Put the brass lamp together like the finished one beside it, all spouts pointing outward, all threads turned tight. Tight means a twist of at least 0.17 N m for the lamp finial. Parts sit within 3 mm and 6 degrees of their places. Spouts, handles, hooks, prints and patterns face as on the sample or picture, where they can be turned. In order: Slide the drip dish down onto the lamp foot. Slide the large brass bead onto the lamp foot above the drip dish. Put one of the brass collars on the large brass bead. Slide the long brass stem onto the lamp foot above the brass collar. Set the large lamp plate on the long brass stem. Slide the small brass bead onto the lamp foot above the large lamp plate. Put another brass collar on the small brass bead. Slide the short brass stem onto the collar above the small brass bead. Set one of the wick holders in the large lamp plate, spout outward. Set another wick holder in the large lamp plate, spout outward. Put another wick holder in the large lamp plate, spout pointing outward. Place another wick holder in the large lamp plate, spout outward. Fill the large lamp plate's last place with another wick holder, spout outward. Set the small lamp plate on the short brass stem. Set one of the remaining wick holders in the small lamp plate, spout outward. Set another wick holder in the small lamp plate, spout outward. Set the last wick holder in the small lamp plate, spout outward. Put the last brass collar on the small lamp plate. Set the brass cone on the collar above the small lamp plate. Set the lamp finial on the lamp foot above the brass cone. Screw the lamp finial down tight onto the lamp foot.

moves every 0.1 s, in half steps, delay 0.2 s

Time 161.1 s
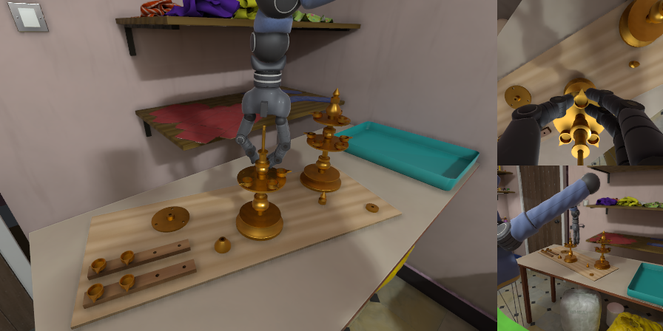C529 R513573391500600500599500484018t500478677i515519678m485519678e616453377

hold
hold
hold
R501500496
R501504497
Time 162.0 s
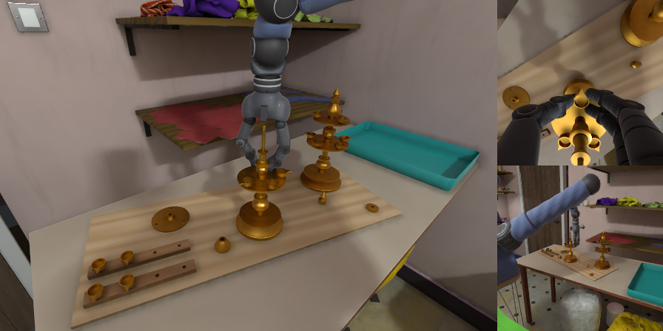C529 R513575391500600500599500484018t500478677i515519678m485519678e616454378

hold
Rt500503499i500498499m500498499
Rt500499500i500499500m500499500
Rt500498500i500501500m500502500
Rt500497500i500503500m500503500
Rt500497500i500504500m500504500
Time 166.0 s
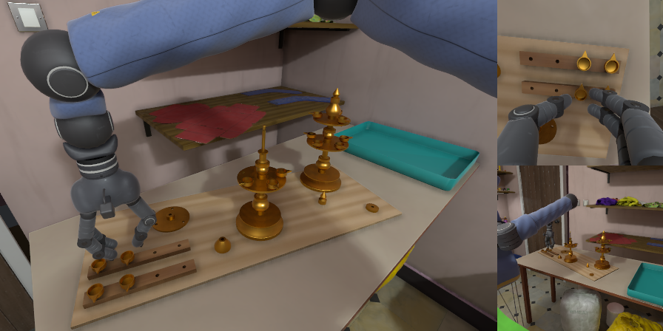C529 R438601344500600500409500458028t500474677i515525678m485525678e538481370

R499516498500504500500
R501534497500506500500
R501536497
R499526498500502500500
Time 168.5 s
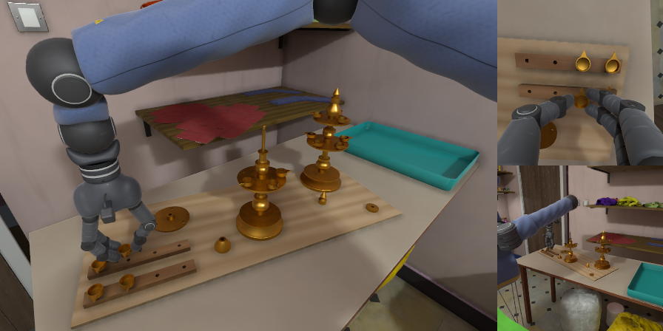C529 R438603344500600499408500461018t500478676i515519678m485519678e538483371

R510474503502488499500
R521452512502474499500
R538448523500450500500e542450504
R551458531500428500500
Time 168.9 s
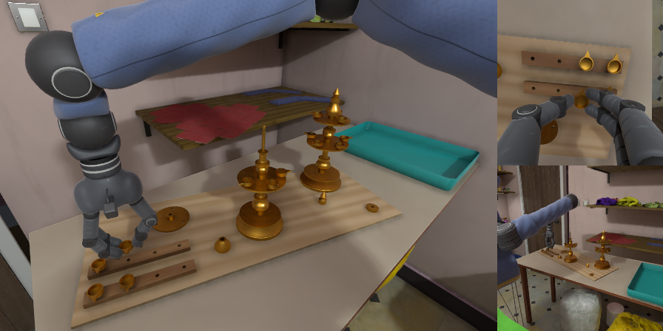C529 R440598346500600500412500452018t500478676i515519678m485519678e541479371

R553466534500420500500
R549472531499418498500e546458503
R544472529501418497500e539454497
R539470526502418499500e538456495
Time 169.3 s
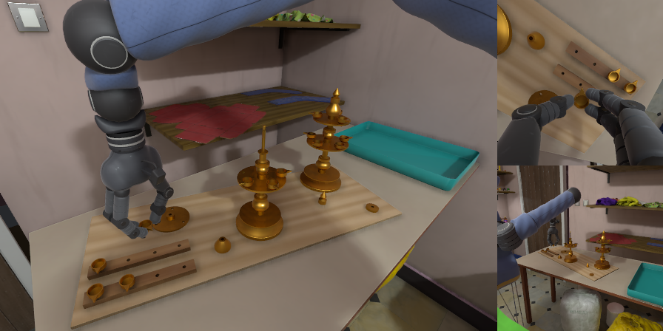C529 R452591353500600500453500412018t500479676i515519678m485519678e552467372

R538470525499418498500e538458495
R538468525499418498500e536460494
R536468523502418499500e535458490
R533470522502418499500e532460489
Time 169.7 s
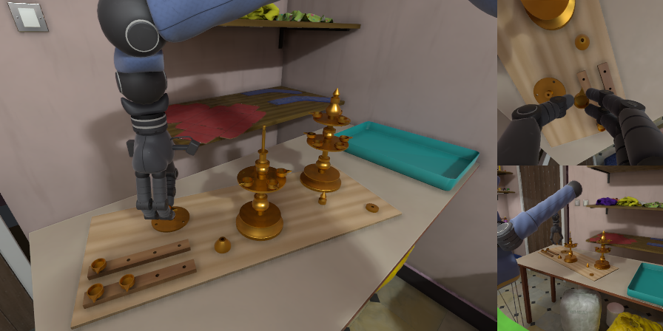C529 R460584359500600500514500401018t500479676i515519678m485519678e562457370

R534470524500420500500e533462486
R536470523499420498500e533462486
R536472523502418499500e531464485
R536472523502418499500e531464485
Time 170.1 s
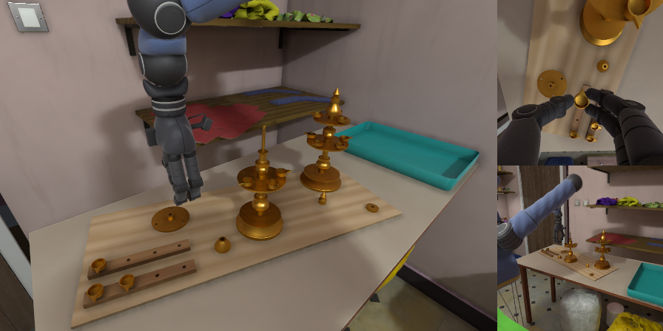C529 R469578365500600500574500433018t500479676i515519678m485519678e570447367

R538474523500418500500e533466484
R538474525499418498500e533466484
R538474525499418498500e529466481
R538472525500418500500e531464479
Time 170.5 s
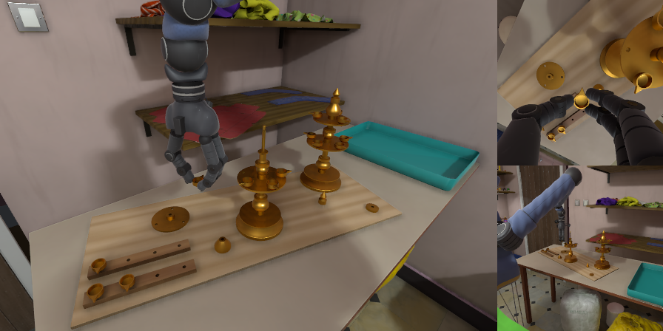C529 R477573370500600500598500481018t500479676i515519678m485519678e577439363

R540468524502418499500
R541466526502418499500
R542462528500418500500
R544458529499418498500
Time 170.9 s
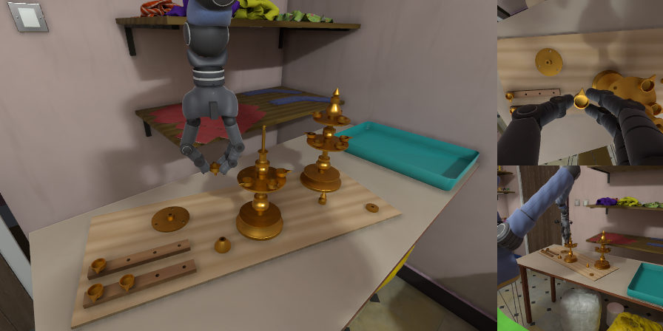C529 R487566377500600500587500550018t500479676i515519678m485519678e585430357

R549454531500422500500e549486495
R550456533500430500500e566512523
R547478530500458500500e556532539
R536500523501486497500e537536540
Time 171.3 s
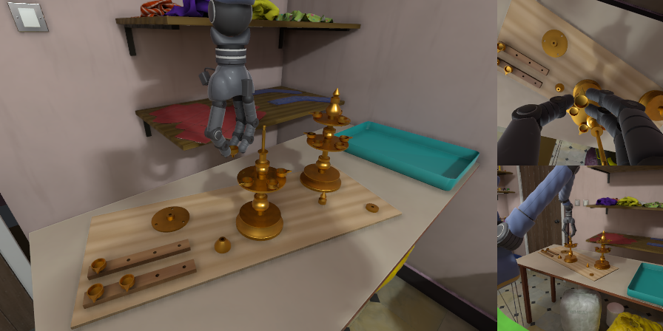C529 R498557384499600500549501587018t500479676i515519678m485519678e597427356

R517506511e516526526
hold
R498496494
R501496496
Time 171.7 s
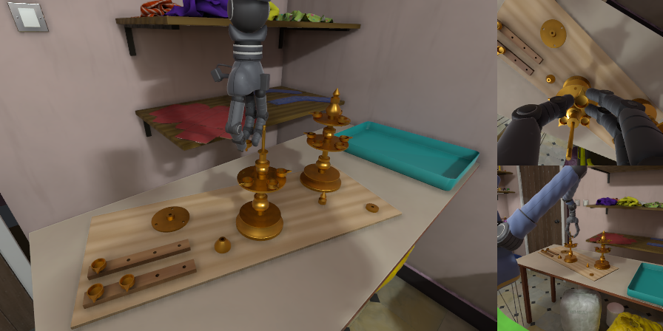C529 R501559387500600500546500589018t500479676i515519678m485519678e603431361

hold
hold
hold
R499498498
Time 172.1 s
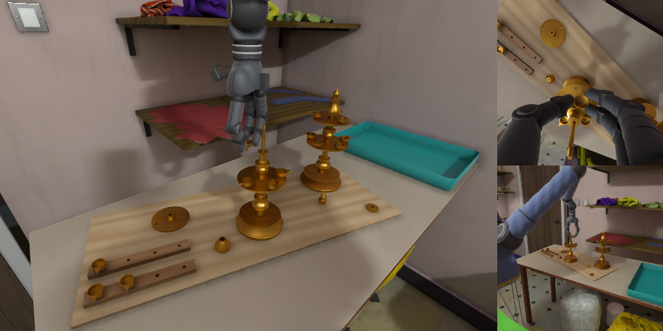C529 R502559387500600500547500588018t500479676i515519678m485519678e603431361

hold
R499496498
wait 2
R493520487500496500500e503534531
R490540478500494500500e502564554
R492550484e501572557
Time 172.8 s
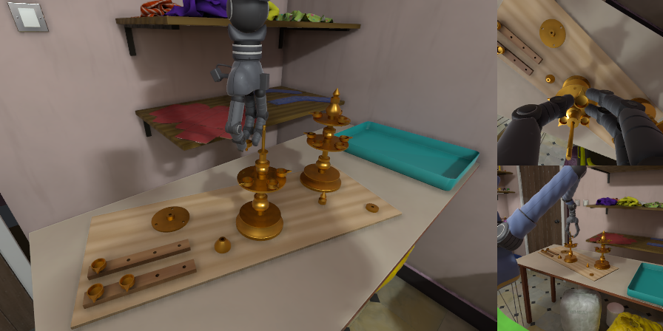C529 R501559387500600500546500589018t500479676i515519678m485519678e603434363

R495544491e502564548
R497534492e503552537
R500522494e504538528
R501514496
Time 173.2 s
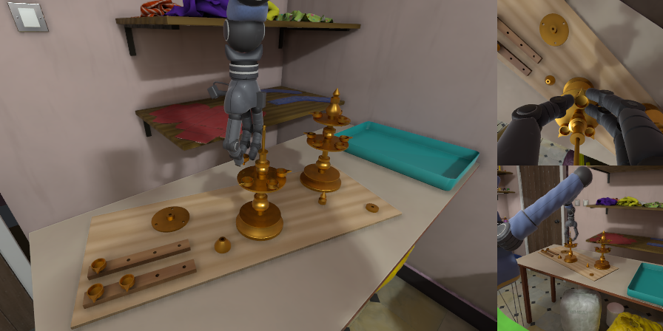C529 R500570384500600500544500590018t500479676i515519678m485519678e603447373

R499508496
R499506496
R499506498
hold
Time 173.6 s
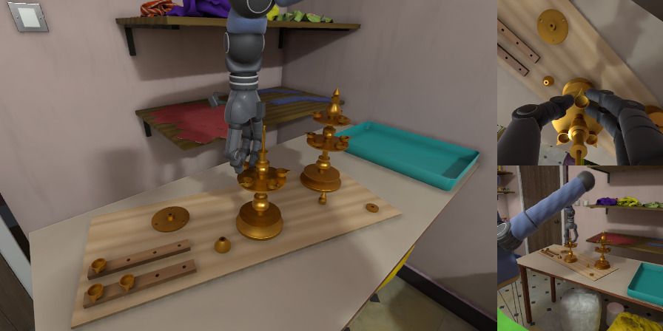C529 R500573384500600500544500590018t500479676i515519678m485519678e603449375

hold
hold
R499492498
R501484497
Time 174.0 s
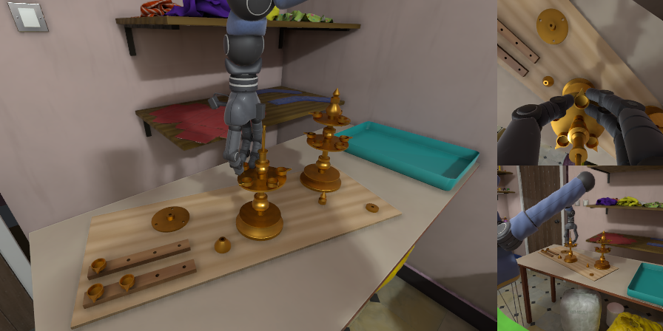C529 R500573384500600500544500590018t500479676i515519678m485519677e603450375

R501486496
R501494491
R499500492
R499502496
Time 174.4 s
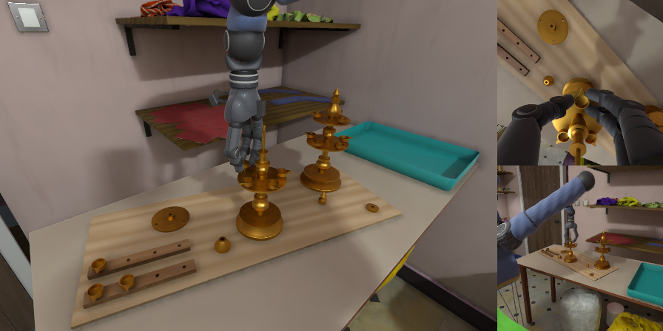C529 R500572384500600500544500590018t500479676i515519678m485519678e603449375

R499504498
R499504498
R499506496
R501504496
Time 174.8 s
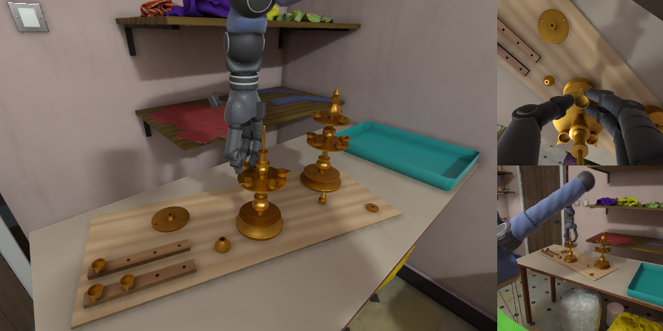C529 R500573384500600500544500590018t500479676i515519678m485519678e603449375

hold
R499498498501500502500
hold
hold
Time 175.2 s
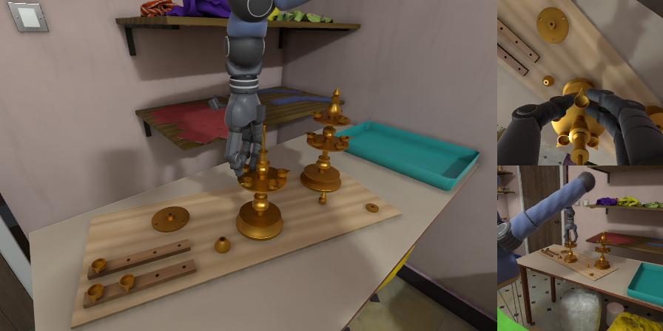C529 R500574384500600500544500590018t500479676i515519678m485519678e603450376

hold
hold
R499496496
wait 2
R499498496500502500500
R499502496500506500500
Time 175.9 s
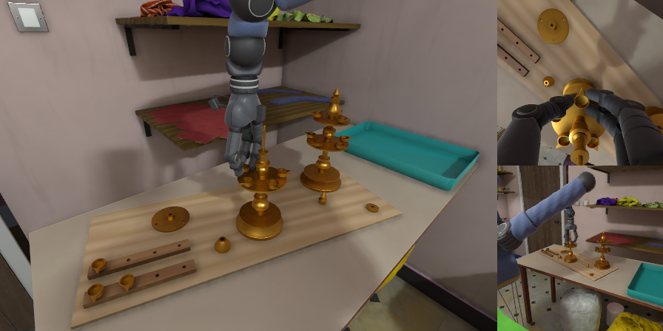C529 R500574383499600500544500590018t500479676i515519678m485519678e603450376

hold
hold
hold
Rt500503499i500498500m500499500
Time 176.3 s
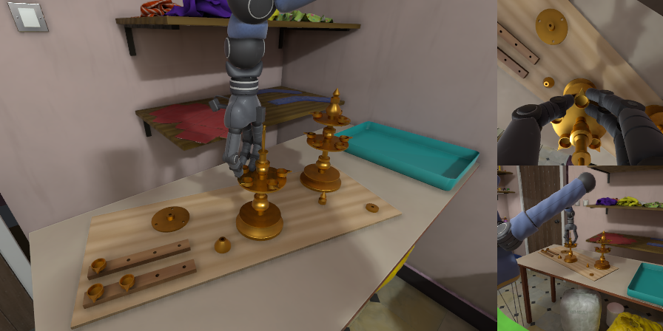C529 R500575383499600500547500588018t500479676i515519678m485519678e603451376

Rt500500499i500499500m500499500
Rt500498500i500501500m500501500
Rt500497500i500503500m500503500
Rt500497500i500504499m500504499
Ri500503500m500503500
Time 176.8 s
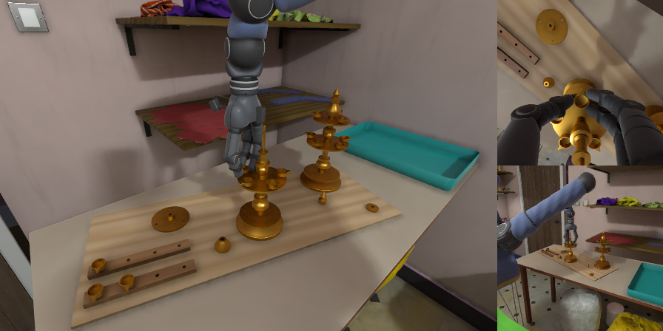C529 R500575383499600500547500588022t500476676i515521678m485521678e603451376

Ri500503500m500502500
Rt500499500
Rm500501500
hold
hold
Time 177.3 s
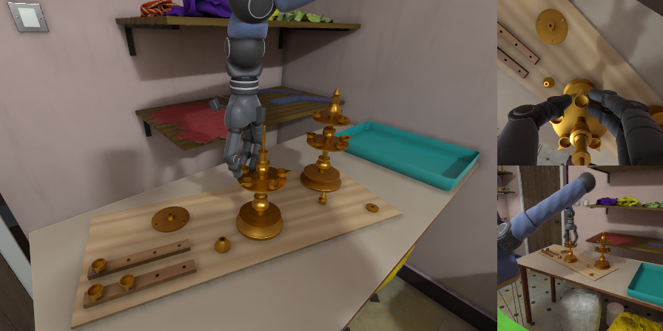C529 R500575383499600500547500588028t500474676i515525678m485524678e603451376

R499478496
R499462496
R499468496
hold
hold
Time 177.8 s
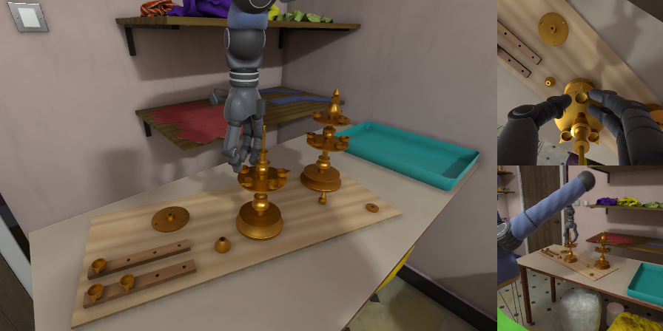C529 R500570383499600500547500588028t500474676i515525678m485524678e604448375

hold
Rt500499500i500501500m500501500
Rt500490504i500510503m500510503
Rt500474506i500531506m500531506
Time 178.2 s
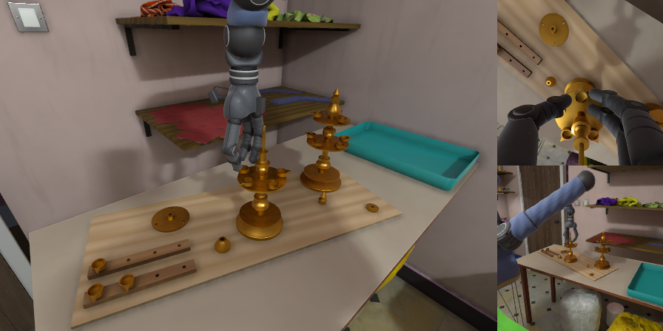C529 R500570383499600500547500588029t500474676i515525678m485525678e604448375

Rt500448504i500546504m500546504
Rt500446497i500554497m500554497
Rt500460494i500538494
Rt500481494m500522495
